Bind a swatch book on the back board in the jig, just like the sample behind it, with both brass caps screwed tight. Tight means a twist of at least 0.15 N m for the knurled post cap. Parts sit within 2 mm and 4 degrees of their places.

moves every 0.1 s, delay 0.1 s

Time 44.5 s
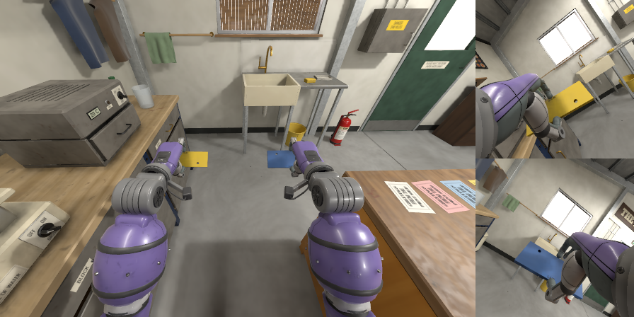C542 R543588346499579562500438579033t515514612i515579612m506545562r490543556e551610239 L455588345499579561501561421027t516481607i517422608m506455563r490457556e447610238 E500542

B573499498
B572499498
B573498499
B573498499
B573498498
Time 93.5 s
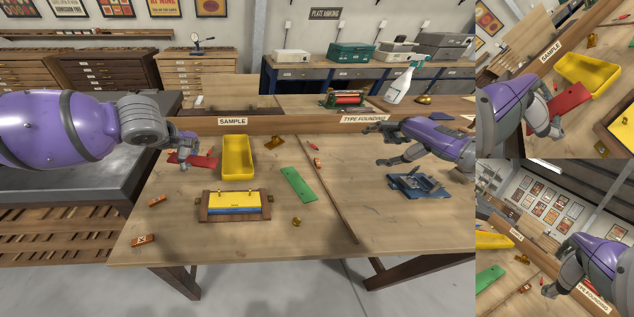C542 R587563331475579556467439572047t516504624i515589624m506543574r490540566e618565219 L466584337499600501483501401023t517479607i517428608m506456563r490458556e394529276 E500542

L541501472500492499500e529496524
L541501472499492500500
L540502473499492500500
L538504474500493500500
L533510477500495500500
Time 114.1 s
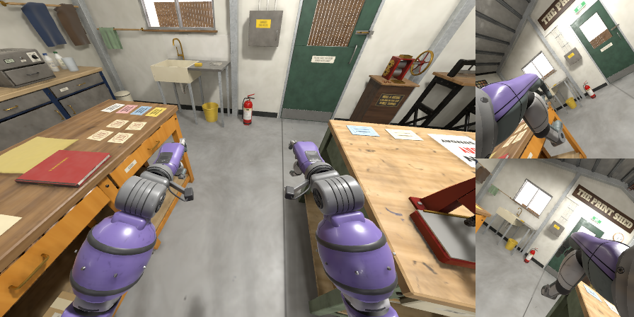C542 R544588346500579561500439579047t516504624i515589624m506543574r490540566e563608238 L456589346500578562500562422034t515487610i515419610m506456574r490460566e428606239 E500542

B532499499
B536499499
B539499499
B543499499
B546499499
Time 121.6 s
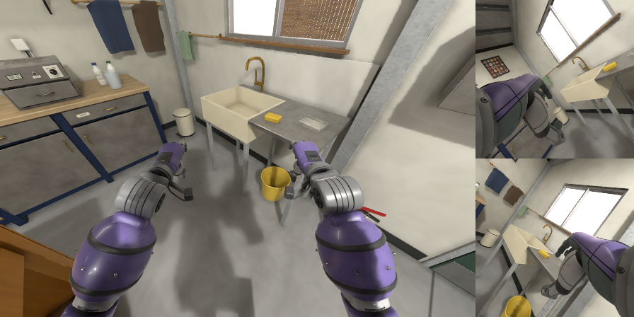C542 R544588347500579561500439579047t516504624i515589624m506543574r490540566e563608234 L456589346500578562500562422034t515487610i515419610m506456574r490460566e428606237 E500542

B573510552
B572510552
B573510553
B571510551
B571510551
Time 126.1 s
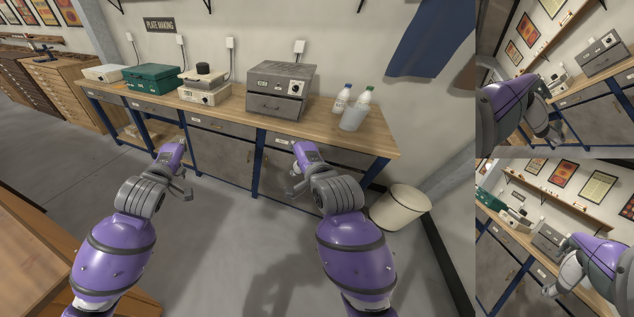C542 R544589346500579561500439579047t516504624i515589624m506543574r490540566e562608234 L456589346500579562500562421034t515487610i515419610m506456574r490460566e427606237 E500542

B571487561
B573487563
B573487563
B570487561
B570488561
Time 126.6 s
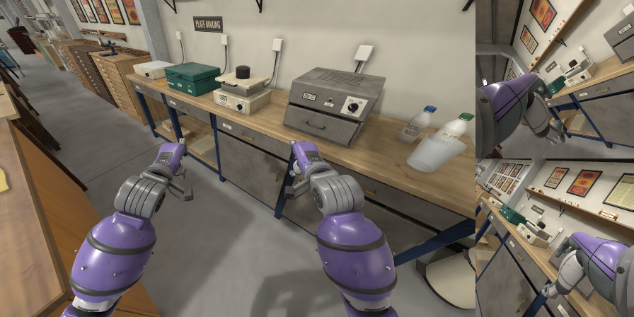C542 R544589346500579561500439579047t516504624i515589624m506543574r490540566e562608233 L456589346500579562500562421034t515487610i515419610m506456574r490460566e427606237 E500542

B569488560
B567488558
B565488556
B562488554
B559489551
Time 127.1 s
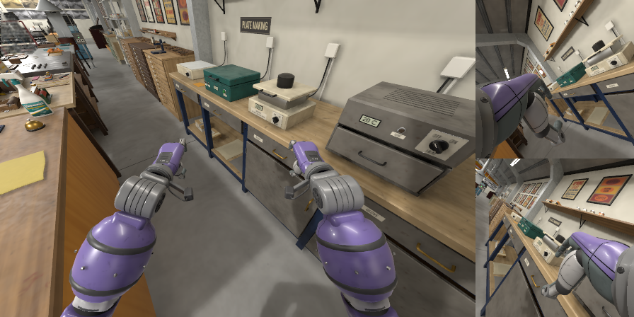C542 R544589346500579561500439579047t516504624i515589624m506543574r490540566e562608234 L456589346500579562500562421034t515487610i515419610m506456574r490460566e427606238 E500542

B554490548
B552490546
B548490541
B543491537
B539492534
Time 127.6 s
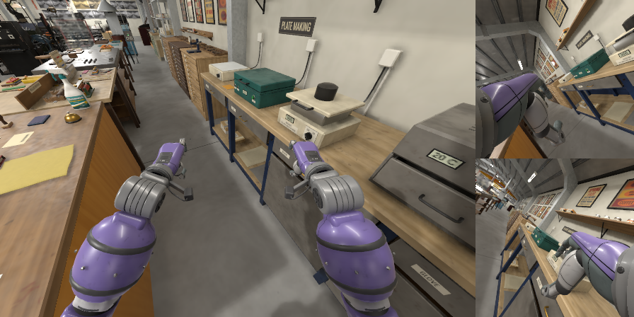C542 R544589346500579561500439579047t516504624i515589624m506543574r490540566e562608236 L456589346500579562500562421034t515487610i515419610m506456574r490460566e427606238 E500542

B534493531
B529494526
B523495520
B518496515
B513497511
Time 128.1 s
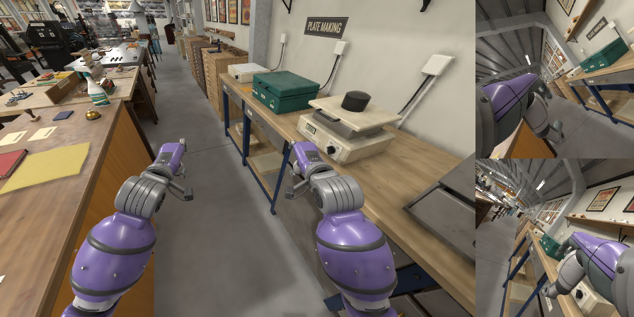C542 R544589346500579561500439579047t516504624i515589624m506543574r490540566e562608237 L456589346500579562500562421034t515487610i515419610m506456574r490460566e427606239 E500542

B508498507
hold
hold
hold
hold
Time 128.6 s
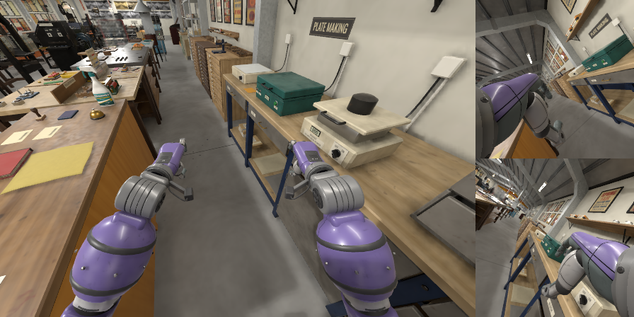C542 R544588346500579561500439579047t516504624i515589624m506543574r490540566e563608239 L456589346500579562500562421034t515487610i515419610m506456574r490460566e428606240 E500542

hold
hold
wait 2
B502500501
B507499503
B514498505
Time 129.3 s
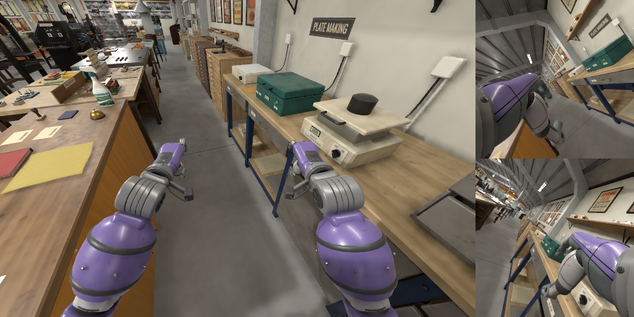C542 R544588346500579561500439579047t516504624i515589624m506543574r490540566e563608239 L456589346500578562500562422034t515487610i515419610m506456574r490460566e428606240 E500542

B521498507
B528497509
B534496511
B539496514
B544496516
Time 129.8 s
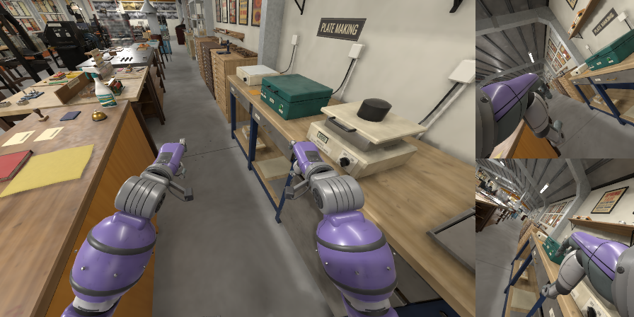C542 R544588346500579561500439579047t516504624i515589624m506543574r490540566e563608239 L456589346500578562500562422034t515487610i515419610m506456574r490460566e428606240 E500542

B550495517
B554494519
B558494520
B562494521
B566494523
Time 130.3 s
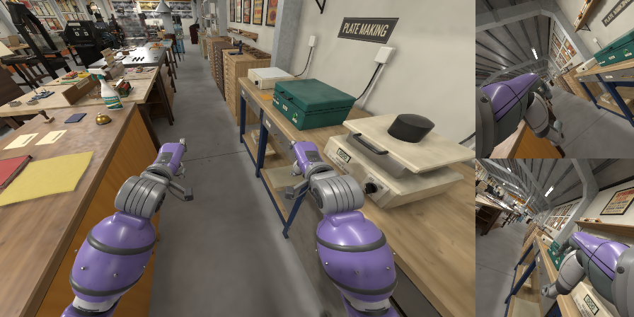C542 R544589346500579561500439579047t516504624i515589624m506543574r490540566e563608239 L456589346500579562500562421034t515487610i515419610m506456574r490460566e428606240 E500542

B567493524
B569493524
B571493525
B572493525
B570494524
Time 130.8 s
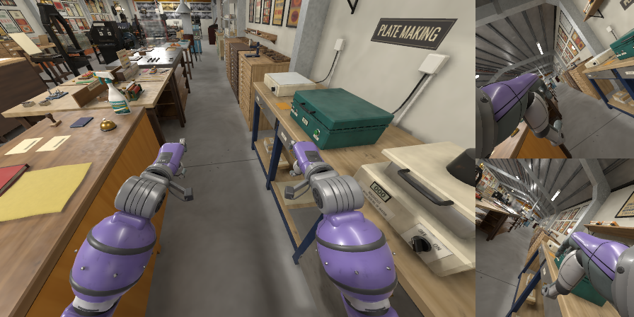C542 R544588347500579561500439579047t516504624i515589624m506543574r490540566e562608240 L456589346500578562500562422034t515487610i515419610m506456574r490460566e428606240 E500542

B569494524
B568493524
B567493524
B565494523
B561494521
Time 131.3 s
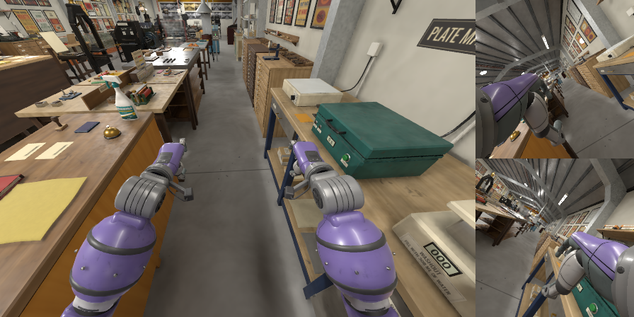C542 R544588346500579561500439579047t516504624i515589624m506543574r490540566e563608239 L456589346500578562500562422034t515487610i515419610m506456574r490460566e428606240 E500542

B558494520
B551495518
B548495517
B543495515
B537496513
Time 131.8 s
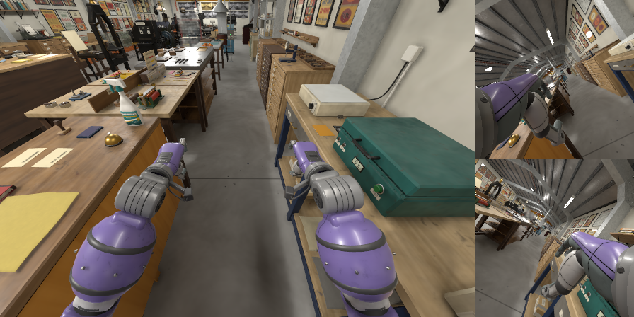C542 R544589346500579561500439579047t516504624i515589624m506543574r490540566e563608239 L456589346500579562500562421034t515487610i515419610m506456574r490460566e428606240 E500542

B531497511
B524497508
B518498506
B511499504
B505500502
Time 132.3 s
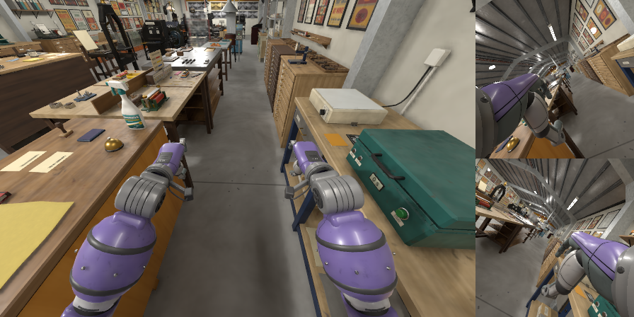C542 R544589346500579561500439579047t516504624i515589624m506543574r490540566e563608239 L456589346500579562500562421034t515487610i515419610m506456574r490460566e428606239 E500542

B503500500
B506499500
B512499500
B518499500
B524499500
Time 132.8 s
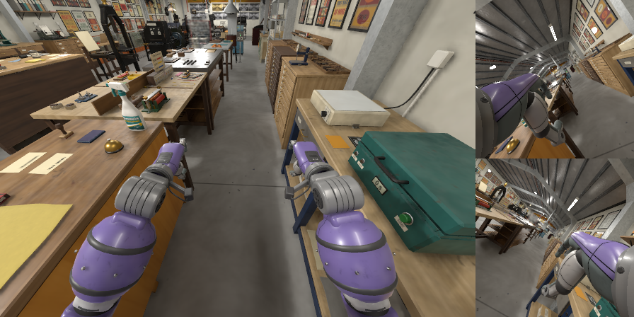C542 R544588347500579561500439579047t516504624i515589624m506543574r490540566e563608240 L456589346500578562500562422034t515487610i515419610m506456574r490460566e428606240 E500542

B529499500
B533499500
B537499500
B542499500
B546499500
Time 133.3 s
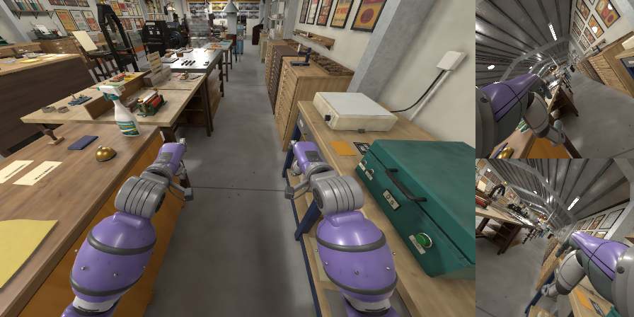C542 R544588346500579561500439579047t516504624i515589624m506543574r490540566e563608239 L456589346500578562500562422034t515487610i515419610m506456574r490460566e428606240 E500542

B550498501
B553498501
B557498500
B560498500
B564498500
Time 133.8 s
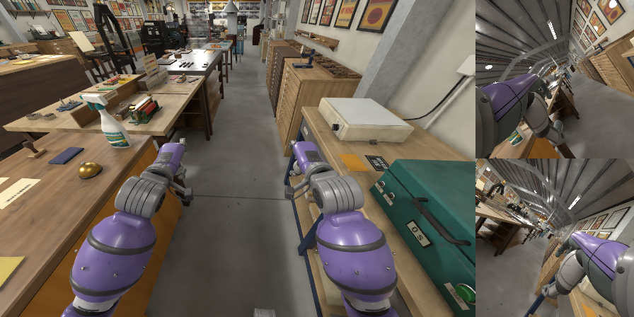C542 R544589346500579561500439579047t516504624i515589624m506543574r490540566e563608239 L456589346500579562500562421034t515487610i515419610m506456574r490460566e428606240 E500542

B566498500
B567497500
B570497501
B570498501
B572498500
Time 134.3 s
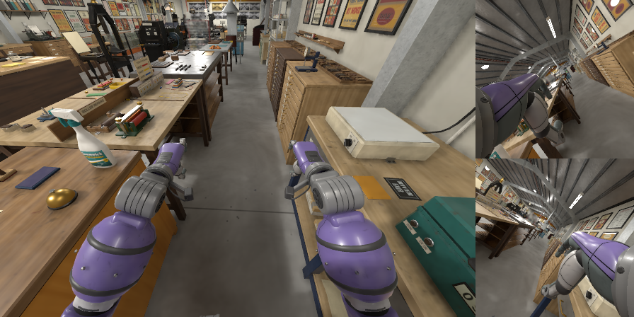C542 R544588346500579561500439579047t516504624i515589624m506543574r490540566e563608239 L456589346500578562500562422034t515487610i515419610m506456574r490460566e428606240 E500542

B574497500
B573497500
B574498500
B573498500
B573497501
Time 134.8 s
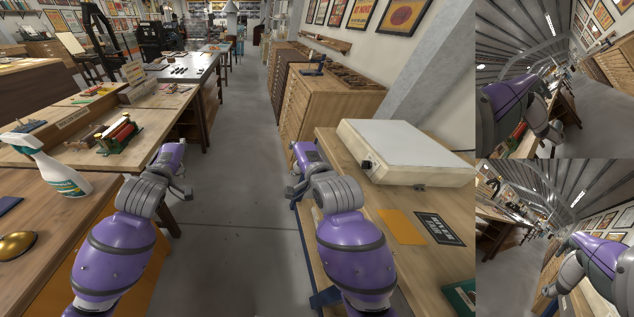C542 R544589346500579561500439579047t516504624i515589624m506543574r490540566e562608239 L456589346500579562500562421034t515487610i515419610m506456574r490460566e427606240 E500542

B570497501
B570498500
B567498500
B565498500
B561498500
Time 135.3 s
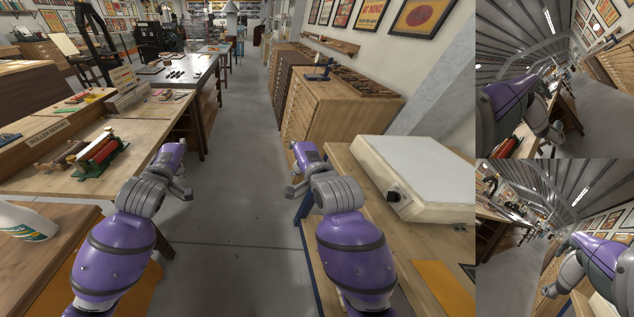C542 R544588346500579561500439579047t516504624i515589624m506543574r490540566e563608239 L456589346500579562500562421034t515487610i515419610m506456574r490460566e428606240 E500542

B560498500
B556498501
B552498501
B550498500
B545498500
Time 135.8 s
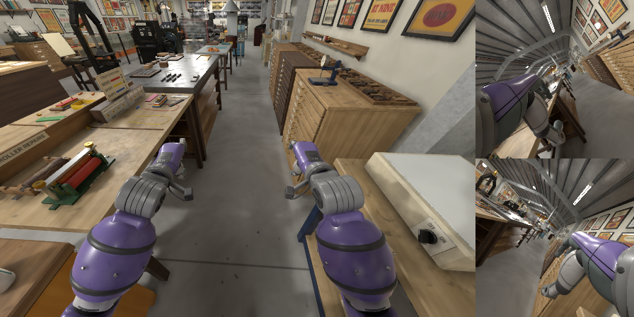C542 R544589346500579561500439579047t516504624i515589624m506543574r490540566e563608239 L456589346500579562500562421034t515487610i515419610m506456574r490460566e428606239 E500542

B541499500
B535499500
B531499500
B527499500
B521499500
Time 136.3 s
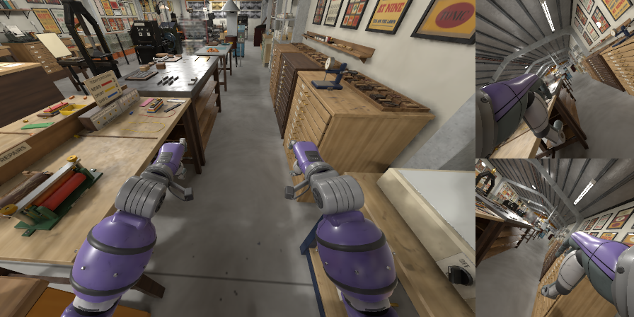C542 R544588346500579561500439579047t516504624i515589624m506543574r490540566e563608239 L456589346500579562500562421034t515487610i515419610m506456574r490460566e428606240 E500542

B516499500
B510500500
B506500500
hold
B504500500
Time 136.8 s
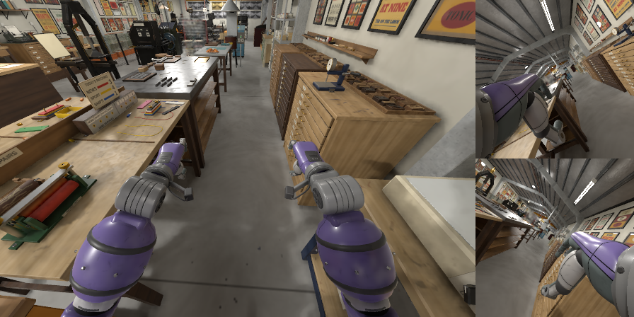C542 R544589346500579561500439579047t516504624i515589624m506543574r490540566e563608239 L456589346500579562500562421034t515487610i515419610m506456574r490460566e428606239 E500542

B510500500
B516499500
B522499500
B527499500
B531499501
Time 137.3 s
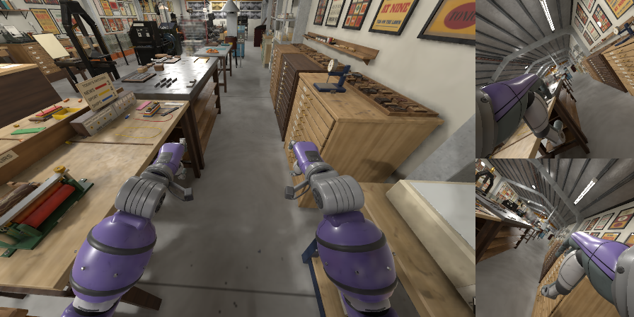C542 R544588346500579561500439579047t516504624i515589624m506543574r490540566e563608239 L456589346500578562500562422034t515487610i515419610m506456574r490460566e428606240 E500542

B536499501
B540499500
B544498500
B549498500
B553498500
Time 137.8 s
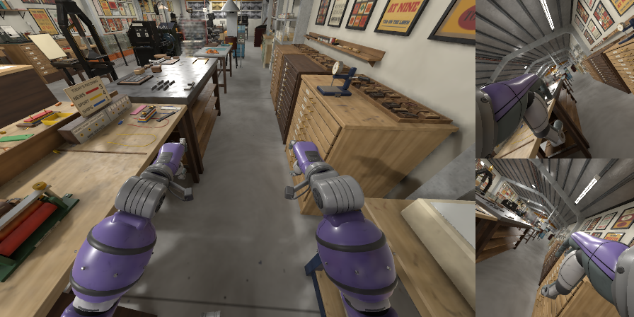C542 R544588346500579561500439579047t516504624i515589624m506543574r490540566e563608239 L456589346500578562500562422034t515487610i515419610m506456574r490460566e428606240 E500542

B556498500
B559498501
B562498501
B564498500
B568498500
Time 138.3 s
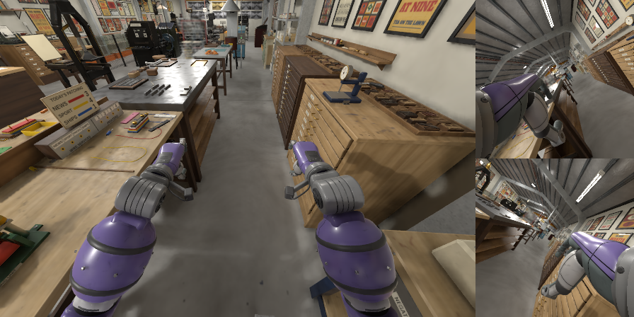C542 R544589346500579561500439579047t516504624i515589624m506543574r490540566e563608239 L456589346500579562500562421034t515487610i515419610m506456574r490460566e428606240 E500542

B569498500
B571497501
B571497501
B573497500
B573498500
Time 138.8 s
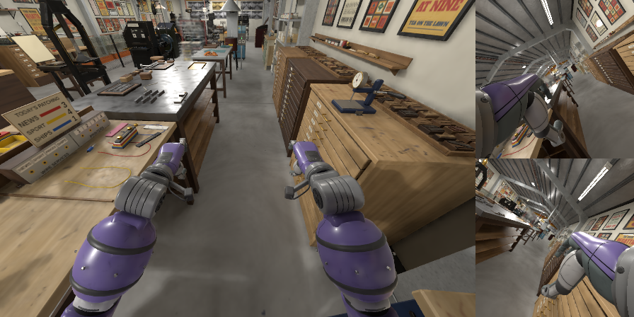C542 R544588346500579561500439579047t516504624i515589624m506543574r490540566e563608239 L456589346500579562500562421034t515487610i515419610m506456574r490460566e428606240 E500542

B572498500
B572498501
B573497501
B570497500
B569498500
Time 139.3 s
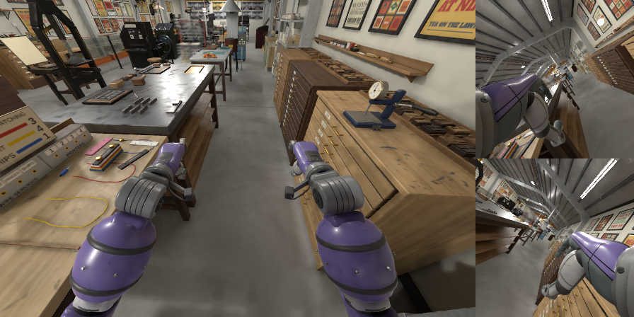C542 R544588346500579561500439579047t516504624i515589624m506543574r490540566e563608239 L456589346500579562500562421034t515487610i515419610m506456574r490460566e428606240 E500542

B567498500
B566498501
B563498501
B560498500
B555498500
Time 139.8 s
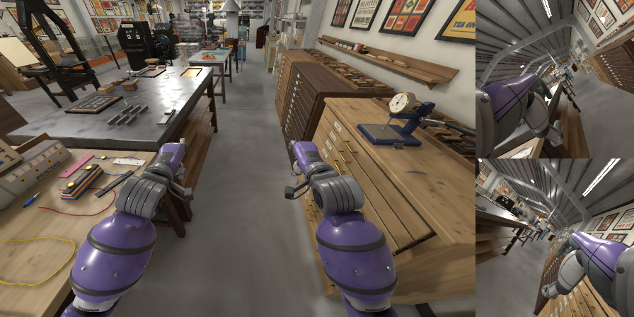C542 R544589346500579561500439579047t516504624i515589624m506543574r490540566e563608239 L456589346500579562500562421034t515487610i515419610m506456574r490460566e428606239 E500542

B552498500
B550498500
B545498500
B541499501
B536499501
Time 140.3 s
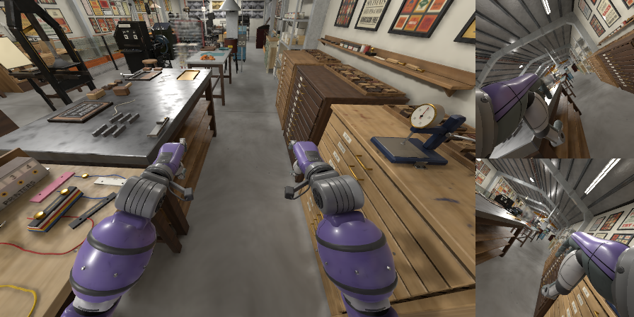C542 R544589346500579561500439579047t516504624i515589624m506543574r490540566e563608238 L456589346500579562500562421034t515487610i515419610m506456574r490460566e428606239 E500542

B531499500
B526499500
B521499500
B516499500
B511500500
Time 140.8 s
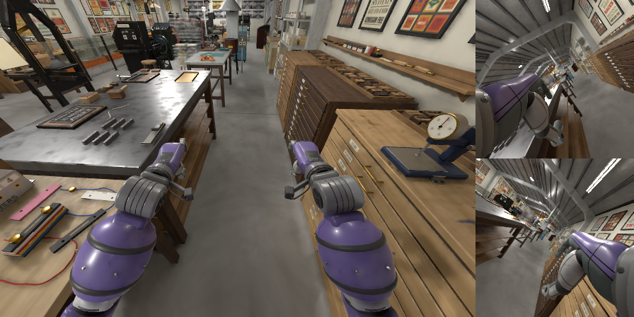C542 R544589346500579561500439579047t516504624i515589624m506543574r490540566e563608239 L456589346500579562500562421034t515487610i515419610m506456574r490460566e428606239 E500542

B506500500
B503499501
B503498506
B507497513
B512495521
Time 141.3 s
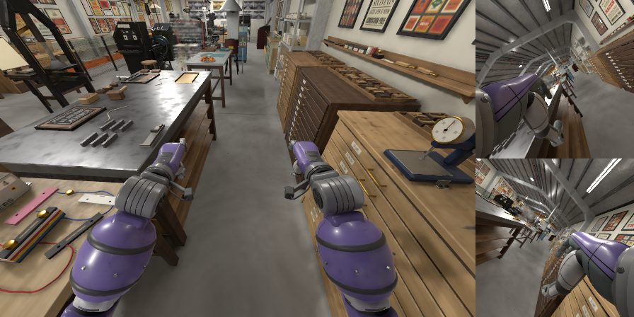C542 R544588346500579561500439579047t516504624i515589624m506543574r490540566e563608240 L456589346500578562500562422034t515487610i515419610m506456574r490460566e428606240 E500542

B516492527
B520491533
B524490539
B527488545
B531486552
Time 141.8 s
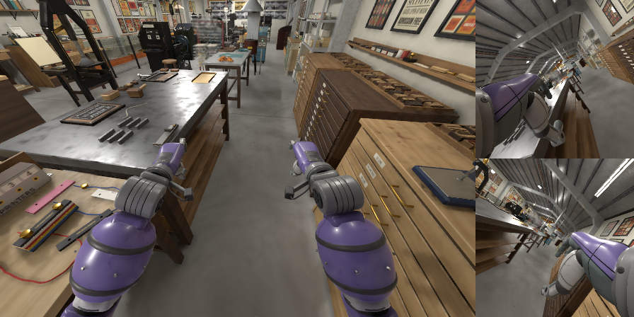C542 R544588346500579561500439579047t516504624i515589624m506543574r490540566e562608240 L456589346500578562500562422034t515487610i515419610m506456574r490460566e428606240 E500542

B534485557
B536485561
B539484567
B541483570
B544482572
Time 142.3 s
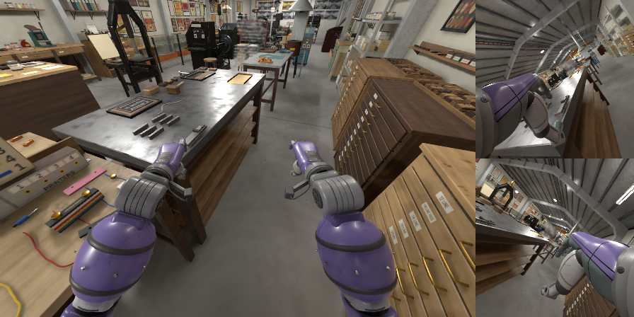C542 R544588346500579561500439579047t516504624i515589624m506543574r490540566e563608240 L456589346500578562500562422034t515487610i515419610m506456574r490460566e428606240 E500542

B546481576
B547481579
B549481582
B550481583
B550480583
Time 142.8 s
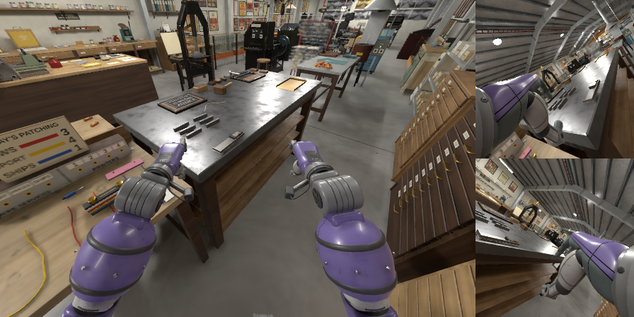C542 R544588347500579561500439579047t516504624i515589624m506543574r490540566e563608240 L456589346500578562500562422034t515487610i515419610m506456574r490460566e428606240 E500542

B550480584
B550480584
B548481581
B548481580
B547481578
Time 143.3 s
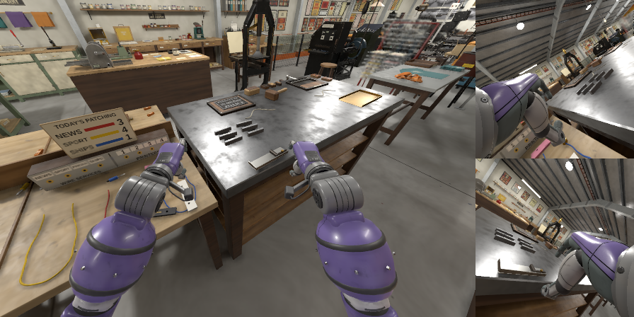C542 R544589346500579561500439579047t516504624i515589624m506543574r490540566e562608239 L456589346500579562500562421034t515487610i515419610m506456574r490460566e427606239 E500542

B545482574
B544482573
B540483568
B538484565
B535485560
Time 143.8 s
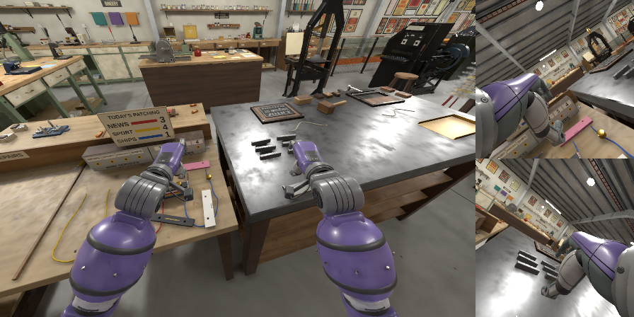C542 R544589346500579561500439579047t516504624i515589624m506543574r490540566e562608239 L456589346500579562500562421034t515487610i515419610m506456574r490460566e427606239 E500542

B532486555
B529487549
B526489543
B523490539
B519492532
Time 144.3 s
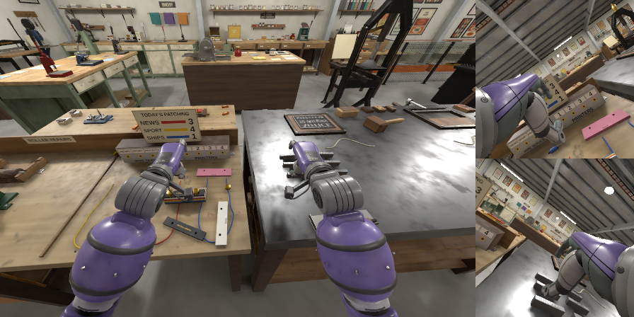C542 R544589346500579561500439579047t516504624i515589624m506543574r490540566e562608239 L456589346500579562500562421034t515487610i515419610m506456574r490460566e427606240 E500542

B515493525
B510495518
B506497511
B503498505
hold
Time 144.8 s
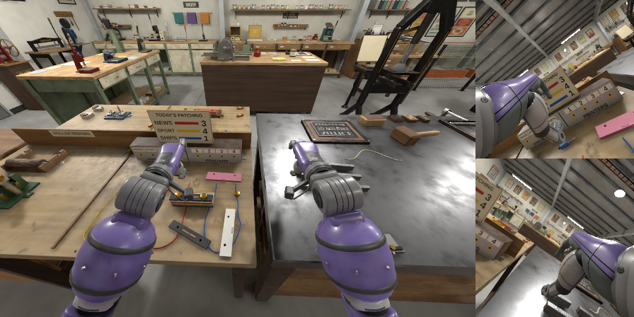C542 R544589346500579561500439579047t516504624i515589624m506543574r490540566e563608239 L456589346500579562500562421034t515487610i515419610m506456574r490460566e428606239 E500542

hold
hold
hold
hold
R509499492500494500500 L501504489496503500500t501498497i501503497
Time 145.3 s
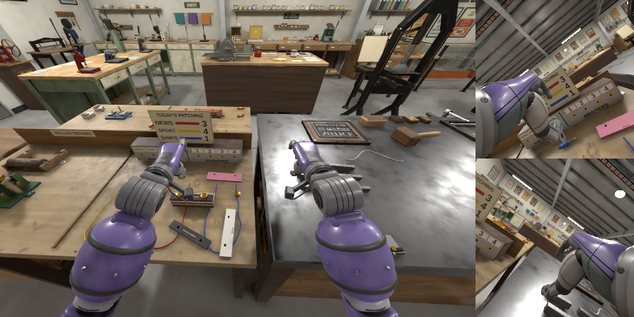C542 R544589346500579561500439579047t516504624i515589624m506543574r490540566e563608239 L456589346500579562500562421034t515487610i515419610m506456574r490460566e428606240 E500542

R519498483500487500500 L502509476492506500500t501495497i501505497
R525496477500480500500 L504512464487509501500t501495497i501505498
R527496475500476500500 L504516458482513502500t500495499i500504500
R524495477500478501500 L504518454477516504500t500498500i500502500
R518496483500485501500 L504519454476517505500t500495499i501505498m500500498r500500498
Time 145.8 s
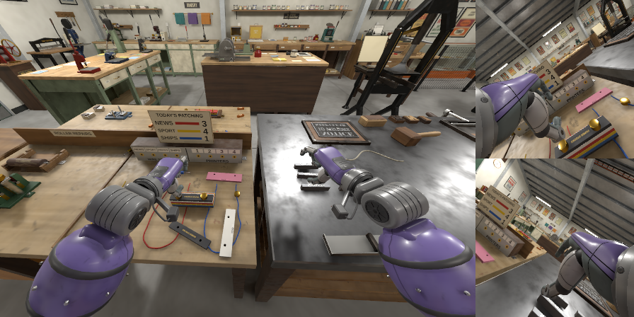C542 R554587336482579558475439575047t516504624i515589624m506543574r490540566e591598229 L458596328507591542485542411025t516481606i516425608m506456574r490460566e417603234 E500542

R510498491500493501500 L504520454476517507500t500499500i500501500m500500501r499500500
L505524456478516507500t500496499i500505499m500500499r500500499
L505532464482513506500t500501500i500499501m500500501r500500501
L504538475488509505500t500499500i500502500
L502536486493505503500t500501501i499498501
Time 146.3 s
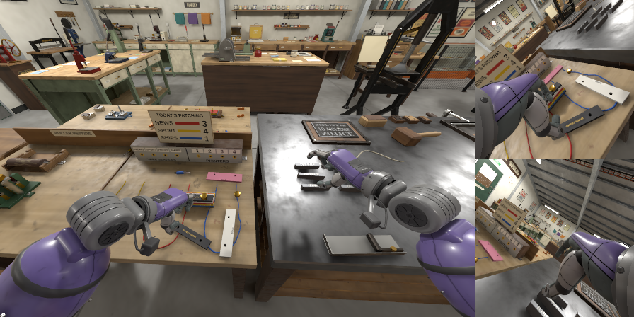C542 R558586332475579556469438572047t516504624i515589624m506543574r490540566e605586223 L460611305502600504457504410020t516478606i517429607m506456574r490460565e405596231 E500542

L500527495i500499500
R500500500 L500515499i500498500
L500505500
hold
hold
hold
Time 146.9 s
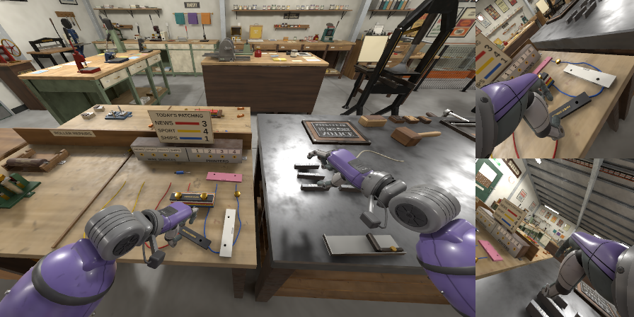C542 R558586332475579556469438572047t516504624i515589624m506543574r490540566e605586223 L460620302500600500455500411021t516478607i517427607m506456574r490460566e405596226 E500542

hold
hold
L500499500
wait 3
L500508503
L500516505501500500500
L501519504
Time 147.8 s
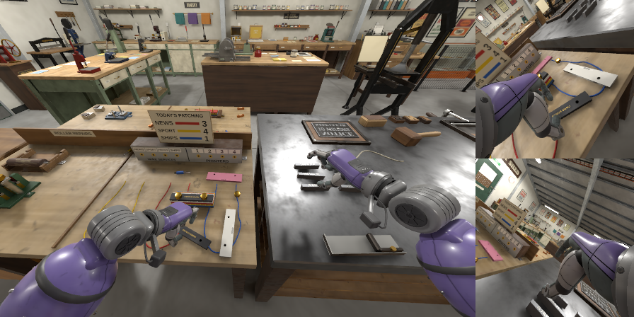C542 R558586332475579556469438572047t516504624i515589624m506543574r490540566e605586223 L460622303500600500455500411021t516478607i517427607m506456574r490460566e405596226 E500542

L501519501
L500516500
L500512500
hold
hold
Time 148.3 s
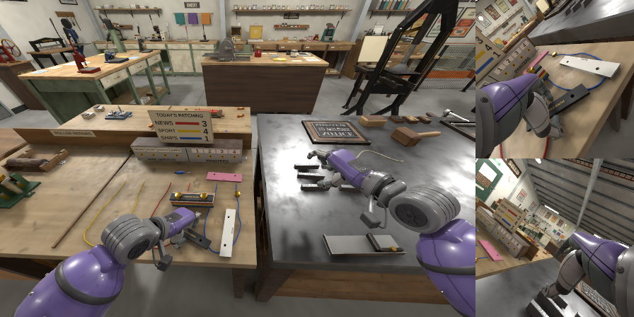C542 R558586332475579556469438572047t516504624i515589624m506543574r490540566e605586223 L461631304500600501455501411021t516478607i517427607m506456574r490460566e407597223 E500542

L500501499
hold
R499500500500499500500t500501498i500497495 Lt501497500i500502501
R491503497498496499500t500505493i500492487 L500501500t501495500i500505501
R481506493496493498500t500511484i501489485 L500502500
R470508489494489496500t500510485i500497492 Li501505500
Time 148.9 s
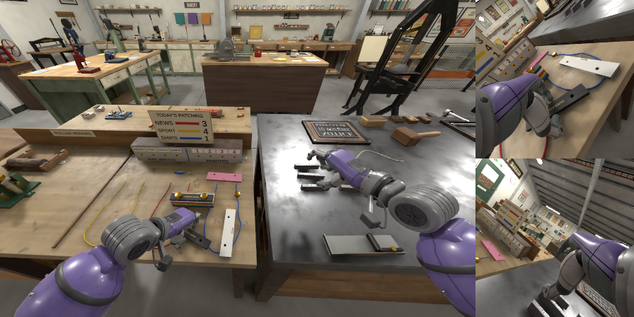C542 R556587332474580555466440572042t516507621i515584618m506543574r490540566e605585223 L461631304500600501455501411018t517476607i517429608m506456574r490460566e407597222 E500542

R462510486492485495500t499503492i500497496 Li500505500
R458512485491481494500t499498500i500500499 Lt500499500i500505500
R457512485490479492500t500501501i501496498m500500499e502494534 Lt500498500i500502500
R457512485490478490500t501502498i500499499m500501500e494499540 Lt500499499
R455512485490476490500t500504498i500498499e487502544 L499501500t501496498i501504498m500500497r500500497
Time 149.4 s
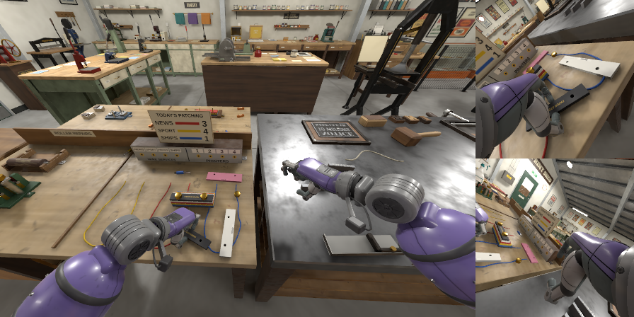C542 R536593324470589534440455566031t515514609i516577608m506543574r490540566e608581235 L461631304500600501455501411013t517473606i518435607m506456574r490460566e407597222 E500542

R456512485491476489500t501506498i501496499m500500497r500501498e480505545 L500498500t501493497i501507497
R454512484492476488500t500501500i500499500m500499500r500500501 L500495500m500500497r500500497
R455512484493477488500t500499500i499502501r500500501 L500490500t500493498i501509497m500500497r500500497
R455512484494478487500t500497500i499503501m500500502 L499486500m500500497
R457515484496480488500 L499481500m500500497r500500497
